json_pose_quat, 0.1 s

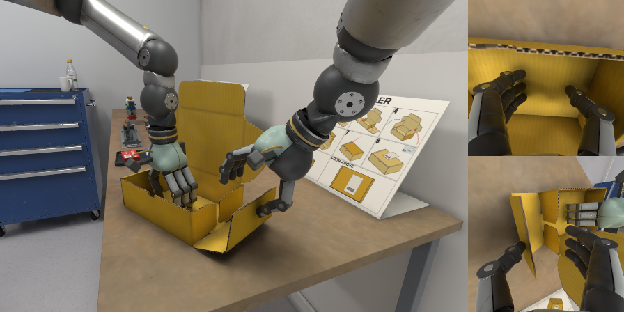R 490 -230 107, -3 61 -79, -5 79 61, 66, tips 0 -43 145, 23 40 147, 0 40 147, -23 40 147. L 466 -21 21, 4 -1 -100, -5 100 -1, 65, tips 0 41 145, 23 -40 146, 0 -41 147, -23 -40 147. Base. Camera 148 -485 310, 73 62 -31, 65 -76 3
{"right": {"position": [0.490, -0.230, 0.107], "rotation": [0.005, 0.026, -0.946, -0.323], "gripper": 0.066, "thumb": [0.000, -0.043, 0.145], "index": [0.023, 0.040, 0.147], "middle": [0.000, 0.040, 0.147], "ring": [-0.023, 0.040, 0.147]}, "left": {"position": [0.466, -0.021, 0.021], "rotation": [0.022, -0.023, 0.999, -0.006], "gripper": 0.065, "thumb": [0.000, 0.041, 0.145], "index": [0.023, -0.040, 0.146], "middle": [0.000, -0.041, 0.147], "ring": [-0.023, -0.040, 0.147]}, "base": [0.000, 0.000, 0.000]}

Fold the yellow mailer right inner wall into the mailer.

{"right": {"position": [0.490, -0.201, 0.123], "rotation": [0.006, 0.027, -0.945, -0.325], "gripper": 0.064, "thumb": [0.000, -0.041, 0.145], "middle": [0.000, 0.041, 0.147], "ring": [-0.023, 0.041, 0.147]}, "left": {"position": [0.464, -0.021, 0.004], "rotation": [0.030, -0.025, 0.999, 0.000], "gripper": 0.071, "thumb": [0.000, 0.049, 0.146], "index": [0.023, -0.065, 0.146]}}
